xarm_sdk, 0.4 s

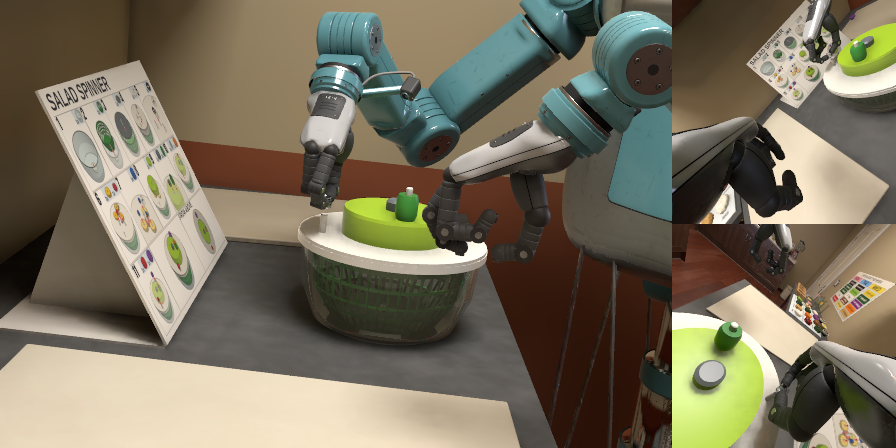R 490 -255 143, 0 0 -100, 84 53 0, 2, tips 18 34 106, 18 58 108, 7 45 62. L 571 47 175, 0 0 -100, -57 82 0, 10, tips 18 -29 107, 18 -65 108, 7 -44 74. Base. Camera 1218 541 402, -67 -70 -25, -74 66 11
right.set_servo_cartesian([489.9, -255.1, 142.6, -179.8, -0.1, 122.3])
right.set_gripper_position(20)
right.move_thumb(17.5, 34.0, 105.8)
right.move_index(18.4, 57.6, 107.9)
right.move_middle(6.8, 45.0, 62.2)
left.set_servo_cartesian([571.4, 46.6, 175.3, -179.9, 0.1, -145.2])
left.set_gripper_position(87)
left.move_thumb(17.8, -29.4, 106.6)
left.move_index(17.5, -65.0, 107.8)
left.move_middle(6.6, -43.6, 73.8)
base.move(0.0, 0.0, 0.0)

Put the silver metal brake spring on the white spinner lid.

right.set_servo_cartesian([489.1, -255.5, 133.9, -179.8, -0.1, 122.8])
right.set_gripper_position(1)
right.move_thumb(17.7, 37.6, 103.6)
right.move_index(19.4, 51.3, 104.7)
right.move_middle(6.8, 45.1, 62.1)
left.move_thumb(17.8, -29.5, 106.6)
left.move_index(17.6, -64.9, 107.7)
left.move_middle(6.6, -43.7, 74.0)
base.move(0.1, 0.1, 0.0)
